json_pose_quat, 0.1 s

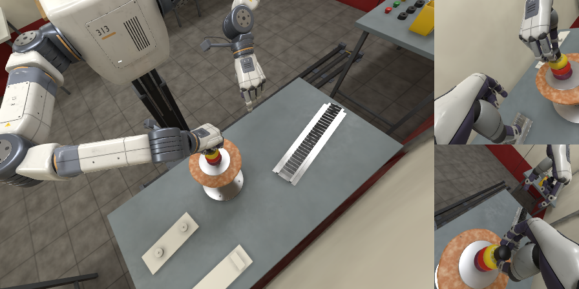R 502 14 1083, 0 0 -100, -24 97 0, 23, tips 14 28 124, 24 67 125, 7 65 125, -10 40 62, -21 40 56. L 467 198 1126, 12 -6 -99, -91 40 -14, 39, tips 15 -10 124, 15 -83 125, 7 -44 74, -10 -41 66, -21 -39 60. Base. Camera 797 -67 1634, -45 17 -87, 58 80 -15
{"right": {"position": [0.502, 0.014, 1.083], "rotation": [0.001, 0.120, -0.993, -0.002], "gripper": 0.023, "thumb": [0.014, 0.028, 0.124], "index": [0.024, 0.067, 0.125], "middle": [0.007, 0.065, 0.125], "ring": [-0.010, 0.040, 0.062], "little": [-0.021, 0.040, 0.056]}, "left": {"position": [0.467, 0.198, 1.126], "rotation": [0.036, -0.547, 0.834, -0.059], "gripper": 0.039, "thumb": [0.015, -0.010, 0.124], "index": [0.015, -0.083, 0.125], "middle": [0.007, -0.044, 0.074], "ring": [-0.010, -0.041, 0.066], "little": [-0.021, -0.039, 0.060]}, "base": [0.000, 0.000, 0.000]}

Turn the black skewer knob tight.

{"right": {"position": [0.501, 0.014, 1.083], "rotation": [-0.003, -0.024, -1.000, 0.000], "gripper": 0.008, "thumb": [0.016, 0.043, 0.120], "index": [0.023, 0.059, 0.123], "middle": [0.006, 0.057, 0.122], "ring": [-0.010, 0.040, 0.059], "little": [-0.021, 0.040, 0.054]}, "left": {"gripper": 0.038, "little": [-0.021, -0.039, 0.059]}}
